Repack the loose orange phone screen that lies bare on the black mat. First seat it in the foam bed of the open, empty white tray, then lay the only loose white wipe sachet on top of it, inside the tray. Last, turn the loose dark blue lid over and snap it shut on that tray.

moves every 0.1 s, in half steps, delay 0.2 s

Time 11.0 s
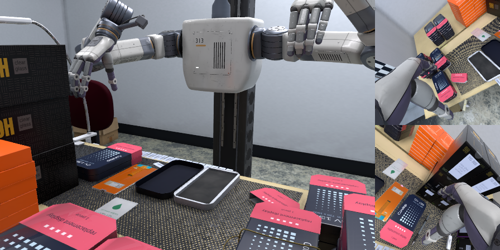C515 R442528453500600500450500414096t515488623i521606624m504606625r487607622l472604602e412510540 L560503422500600500550500586096t515512623i521394624m504394625r487393622l472396602e633504468

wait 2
Li501500500r500511501l500502501
Li502500500m501500500r500542494l502524507
Li502500500m502500500r502563467l506554496
Lr503551448l507561468
Ll505539455
Ll501511465
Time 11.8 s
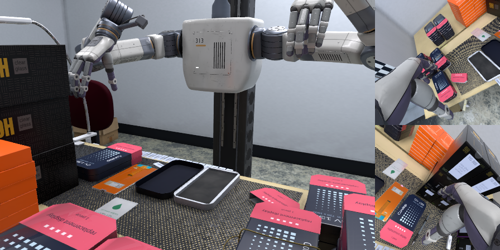C515 R442528453500600500450500414096t515488623i521606624m504606625r487607622l472604602e412510540 L560503421500600500550500586096t515512623i523395624m505394625r488437613l474423609e633504468

Ll500499484
Lr500499495l500499494
hold
Ri501500500r500489501l500498501
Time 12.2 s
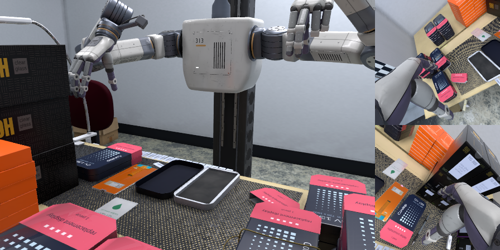C515 R442528453500600500450500414096t515488623i521606624m504606625r487607622l472604602e412510540 L560503421500600500550500586096t515512623i523394624m506394625r490461571l478461563e633504468

Ri502500500m501500500r500458494l502476507
Ri502500500m502500500r502437467l506446496 Ll500500499
Rm502500500r503449447l507439468
Rr502477457l505461455
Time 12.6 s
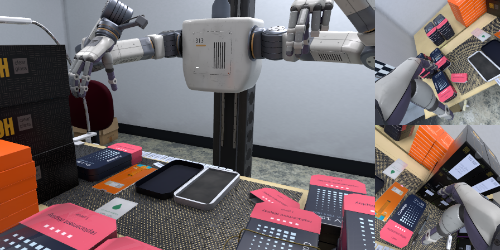C515 R442528453500600500450500414096t515488623i522605624m504606625r487590622l472598605e412510540 L560503421500600500550500586096t515512623i523394624m506394625r490460566l478461560e633504468

Rl501489465
Rr500500496l500500486
Rt500501500i501499500m500499500r500501495l500501493 Lt500499500i501501500m500501500
R503500506t500512501i500485501m500488500 L492506500500504500500t500488501i501515501m500512500
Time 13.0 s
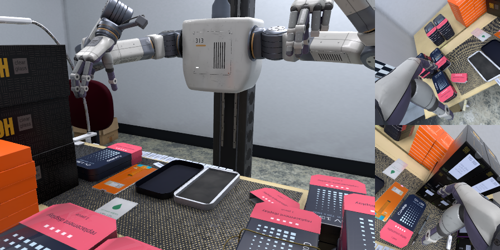C515 R442528453500600500450500414096t515488623i523606624m506606625r490540571l479538566e412510540 L560503421500600500550500586096t515512623i523394624m506394625r490460566l478461559e633504468

R507500518i500485501 L480514500500512500500i500515501
R516500535t500514501i500487500m500488500r500500499 L462528502500524500500t500486501i500513500m500512500
R524500555t500512500i500489500m500488500 L446540503500534500500t500494500m500505500
R531498573t500513500i500488500m500488500 L435550503500540500500t500495500i500503500m500505500
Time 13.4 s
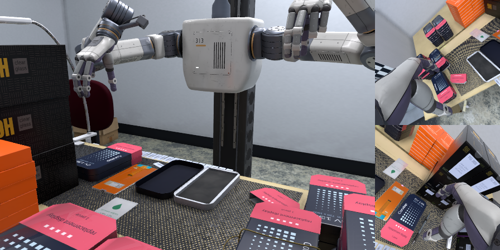C515 R442528454500600500450500414083t515497624i523593626m506597625r490540566l478539560e412511541 L559504421500600500553500585083t515503624i524407625m506403625r490460566l478461559e633504468

R540498588t500513500i500488500m500488500 L431552502500544500500t500499500i500501500m500501500
R543498596t500512500i500488500m500488500e475486540 L428552502500544500500t500490500i500505500m500504500r500500499l501500499
R546498599t500510500i500488500m500488500e470456544 L429552503500544500500t500499500i500501500m501500500r499500500l501500500
R544498600t500509500i500495500m500488500e470430547 L429552503499544501500t500490500i500505500m500506500r500500499l500500499
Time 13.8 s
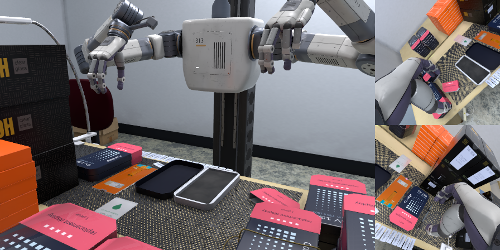C515 R448528467500600500450500414054t515512624i523579625m506583625r490540566l478539559e409513546 L547512422500600500572500569070t515496624i524412625m506410625r490460566l478461559e629508465

R544498600t500508500i500495500m500495500e473426544 L432552503499544501500t500503500i500498500m500502500r500500501l500500501
R541500595t500503500m500495500e482434538 L431552502499542501500m500501500
R536500583i500499500m500499500e489442531 L431552502500542500500
R528498565t501509498i500495499m500493498r500500499l501500499e494448523 L429550500501544501500
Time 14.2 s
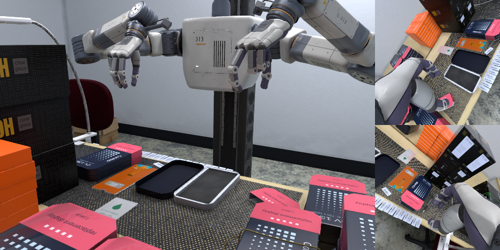C515 R456527486500600499450499414030t515524625i523569625m506569626r490540566l478539559e403502554 L534522422500600500589500545059t515489625i524416625m506414625r490460566l479461559e621513461

R521498547t500502500i500499500m500499500r501500500l501500500e496462516 L431550502500544500500r500500499
R513500527t501510498i500494499m500495499r500500498l500501499e497480508 L441546503500538500500
R504500510t499497501i500502501m500502501r500500501l500500501e499490504 L453536502500528500500
R500500503i500502500 L472522500500518500500
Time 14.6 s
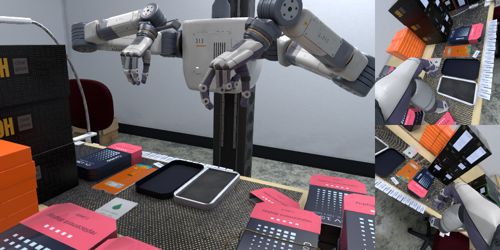C515 R462527500500600499450499414019t516530624i523565625m506564624r490540566l479539559e401493559 L520532423500600500598500518066t515494625i524413625m506413625r490460567l479461560e610520456

Rr500500501 L486510500
Rt500498500
hold
hold
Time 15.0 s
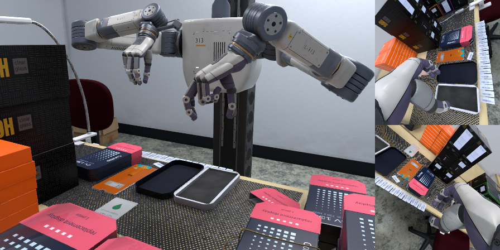C515 R463527501500600500450500414023t515528625i523566625m506566625r490540566l479539560e401491560 L514537423500600500600500503066t515494625i524413625m506413625r490460566l479461560e603522455

hold
B500501499
B500504492
B500511479
B500519464
B499527450
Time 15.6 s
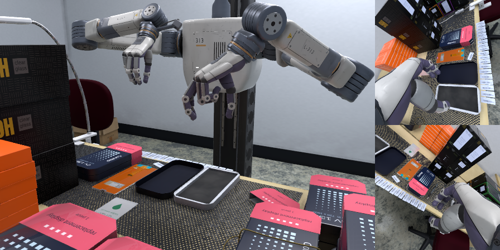C515 R463527502500600500449500414024t515527624i524566625m506566625r490540566l479539560e402491560 L513537422500600500600500503066t515494625i524413625m506413625r490460566l479461560e603522454

B498533440
L501500501 B497538432
B494541426
B491542423
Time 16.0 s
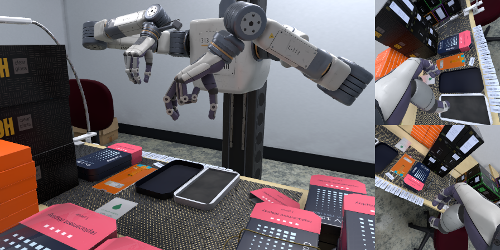C515 R462527507500600500438500421024t515527624i524566625m506566625r490540566l479539560e410491574 L502537422500600500599500490066t515494625i524413625m506413625r490460566l479461560e595522441

B490540425
B489537429
B488533434
B488528443
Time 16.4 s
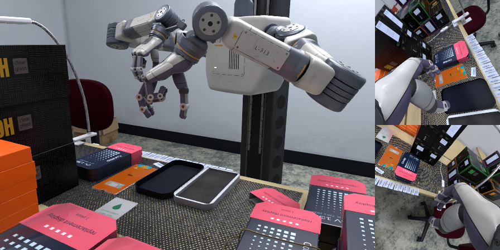C515 R466527518500600500423500437024t515527624i524566625m506566625r490540566l479539560e429491595 L486537427500600500595500468066t515494625i524413625m506413625r490460566l479461560e581522425

B489521456
B491514469
B495508483
hold
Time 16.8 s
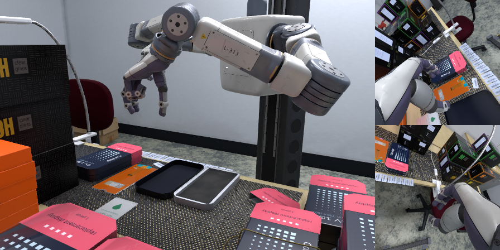C515 R472527529500600500413500451024t515527624i524566625m506566625r490540566l479539560e448491610 L475537435500600500588500453066t515494625i524413625m506413625r490460566l479461560e569522417

hold
hold
hold
hold
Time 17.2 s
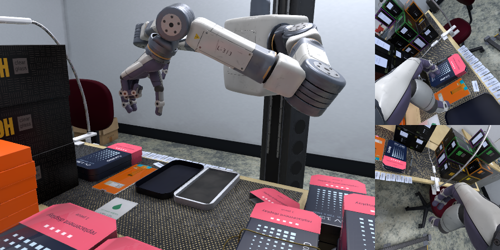C515 R473527531500600500411500453024t515527624i524566625m506566625r490540566l479539560e452491613 L474537437500600500587500450066t515494625i524413625m506413625r490460566l479461560e567522417

hold
hold
hold
L491510492
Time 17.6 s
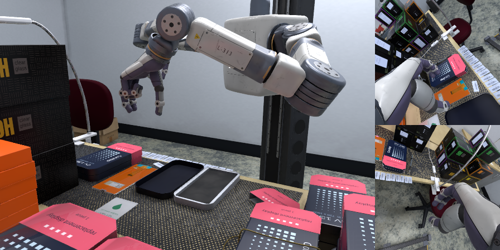C515 R473527531500600500411500453024t515527624i524566625m506566625r490540566l479539560e452491613 L474537437500600500587500450066t515494625i524413625m506413625r490460566l479461560e567522417

L482522482
L465540465
L453554451
L442568439
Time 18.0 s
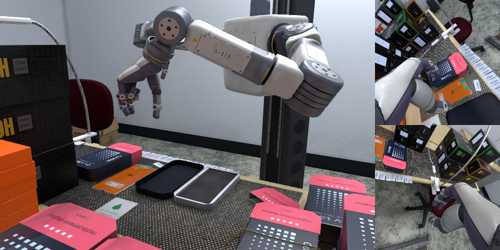C515 R473527531500600500411500454024t515527624i524566625m506566625r490540566l479539560e452491613 L472540435500600500587500450066t515494625i524413625m506413625r490460566l479461560e566523417

L436576434
L436574434
L445566442
L457548455
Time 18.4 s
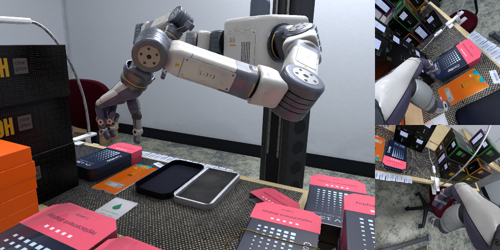C515 R473527531500600500411500454024t515527624i524566625m506566625r490540566l479539560e452491613 L461553423501600500587500450066t515494625i524413625m506413625r490460566l479461560e558526420

L470534470
L484516484
hold
hold
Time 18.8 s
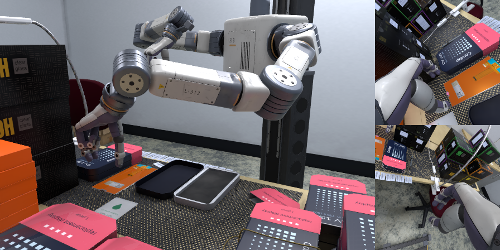C515 R473527531500600500411500453024t515527624i524566625m506566625r490540566l479539560e452491613 L453562415501600500587500450066t515494625i524413625m506413625r490460566l479461560e549526425

hold
L500500500
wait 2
L500510500t500497500i500502500m500502500
L500524500t500491500i500505500m500505499r500500498l500499498
L500542500t500496500i500503500m500502500r499500500l500500499
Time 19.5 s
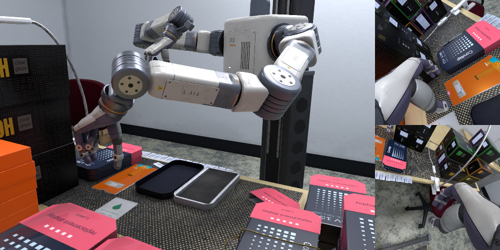C515 R473527531500600500411500453024t515527624i524566625m506566625r490540566l479539560e452491613 L453562415500600500587500450066t515494625i524413625m506413625r490460566l479461560e548526425

L500552500t500502500i500499500m500499500r500500501
L500554500l500500501
L500548500t500503500m500499500
L500536500
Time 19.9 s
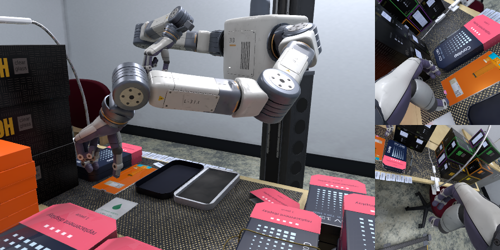C515 R473527531500600500411500454024t515527624i524566625m506566625r490540566l479539560e452491613 L453569415500600500587500450058t515489625i524416625m506415625r490460565l478461559e548529426

L500522500
L500516500
L500514500
L500512500
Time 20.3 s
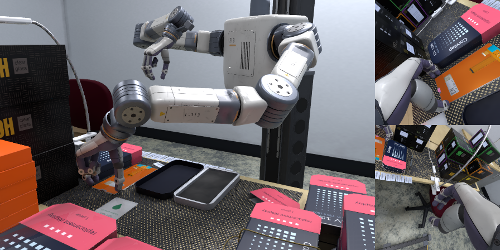C515 R473527531500600500411500454024t515527624i524566625m506566625r490540566l479539560e452491613 L453576415500600500587500450063t515492625i524414625m506414625r490460566l478461560e548532428

hold
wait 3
L501508499t500488500i500512500m500512500
L501506499
Li500499500m500501500
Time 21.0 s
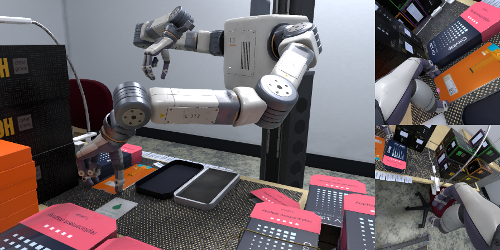C515 R473527531500600500411500453024t515527624i524566625m506566625r490540566l479539560e452491613 L453577415500600499587500450063t515493624i524414625m506414625r490460566l478461560e548532428

Lt501495500i499500500m500502500r500500499
Lt501485498i499505499m500507498r500500497l501500498
Lt502476496i499511498m500513497
Lt502473496i499512499m500514497r500500497l501500497
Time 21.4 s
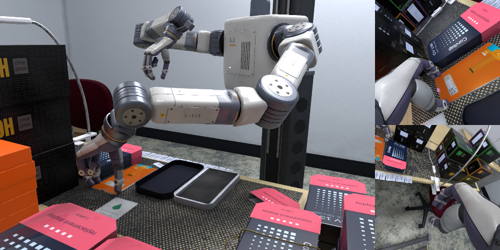C515 R473527531500600500411500453024t515527624i524566625m506566625r490540566l479539560e452491613 L453576415500600500587500450057t515490625i524419625m506417626r490460566l478461560e548532428

Lr500500497
L500502497r500500497l501500498
L499498493r500500497l501500498
L496498482r500500497l500500498
L491498469
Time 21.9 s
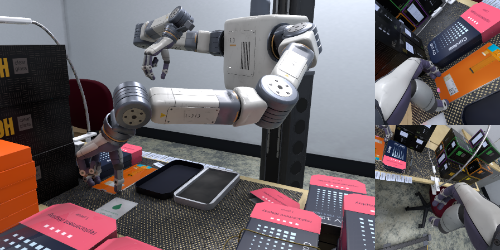C515 R473527531500600500411500453024t515527624i524566625m506566625r490540566l479539560e452491613 L453576415500600500587500450056t515490625i524420626m507417625r490460562l479461556e548532428

L489498460i499512498m499514497r500499497l500500498
L487498459r500500498
L489502466t502480498i499508499m499510498r500500501l501500500
L493502473t502493500i499500500m500503499r500500504l501501502
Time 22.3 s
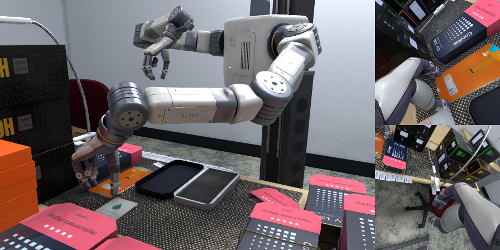C515 R473527531500600500411500454024t515527624i524566625m506566625r490540566l479539560e452491613 L451576410500600500587500450056t514490625i524420626m507417626r490460559l479461554e544529429

L497502486t501501500i500495500m500498500r500500504l500500505
Lt501503500i500494500m500497500r499498505
Li500494500r499499504
Lt500504500i500497500l500500502
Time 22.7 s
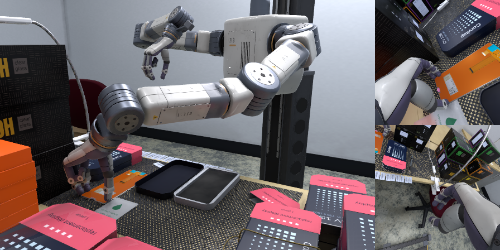C515 R473527531500600500411500454024t515527624i524566625m506566625r490540566l479539560e452491613 L450576405500600500587500450057t515489625i523419626m507416625r491460561l479461555e538525431

Li501500500
Lt500503500i500501500r500501501l500500501
L501494501t500502499
L504488507
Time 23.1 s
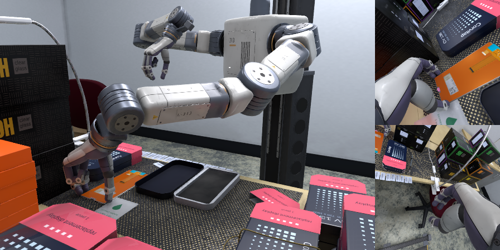C515 R473527531500600500411500453024t515527624i524566625m506566625r490540566l479539560e452491613 L450576405500600500587500450064t515492625i524414626m506414626r490459565l478461559e538525431

L511488520t500496500i500502500m500503500
L521494535t500499501i500501500m500501500e552526476
L528500545i501500500e561528473
L528500548t500501500i500499500m500499500
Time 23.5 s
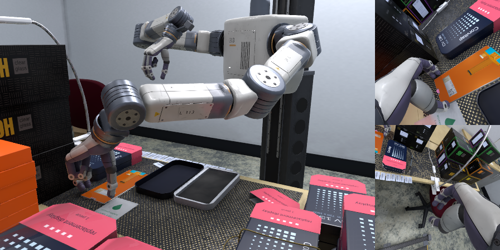C515 R473527531500600500411500453024t515527624i524566625m506566625r490540566l479539560e452491613 L451575407500600500587500450062t515492624i524415626m506415626r490460566l478461559e541527430

L523500542
L517500531
L511500517
hold
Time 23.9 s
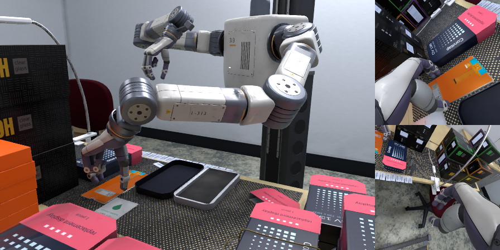C515 R473527531500600500411500453024t515527624i524566625m506566625r490540566l479539560e452491613 L456575416500600499587500450063t515492625i524414626m506415626r490460566l478461559e552532426

hold
hold
L499506501
L500510503500502500500
L500516503
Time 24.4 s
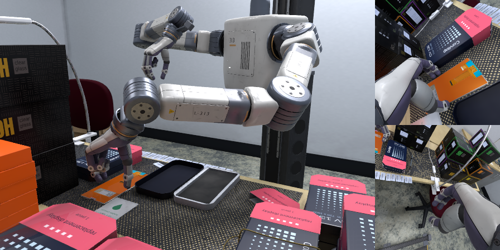C515 R473527531500600500411500454024t515527624i524566625m506566625r490540566l479539560e452491613 L457575417500600500587500450063t515493624i524414626m506415626r490460566l478461559e554533425

L500514500
L500510500
Lm500499500
Lt500499500
